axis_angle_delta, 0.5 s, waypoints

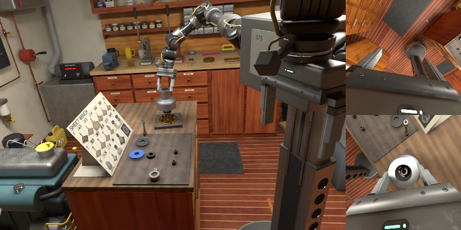R 291 -683 225, 33 26 -91, 63 -78 0, 75. L 467 427 543, 0 0 -100, 0 -100 0, 110. Base. Camera 772 694 771, -31 -84 -44, -92 39 -9

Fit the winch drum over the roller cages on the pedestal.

right position: -0.1 0.3 -0.4; rotation: 0.92 0.22 0.31 0.4; gripper: 6.1
left position: 0.0 0.2 0.0; rotation: -0.85 -0.51 -0.15 0.1
base: 0.0 0.0 -0.1
